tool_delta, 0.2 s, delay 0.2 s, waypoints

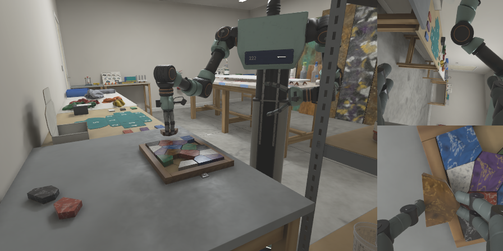R -93 263 886, 1 100 0, 21 0 -98, 39, tips 0 -28 145, 12 28 146, -12 29 147. L 386 167 1037, -88 15 46, -11 -99 10, 126, tips 0 75 145, 12 -74 147, -12 -74 147. Base. Camera 328, -1 27 96, 100 3 0

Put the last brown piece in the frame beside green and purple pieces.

R548562500500499585485t500511498i500493498m500491498 L500500500500500500500 B500500500
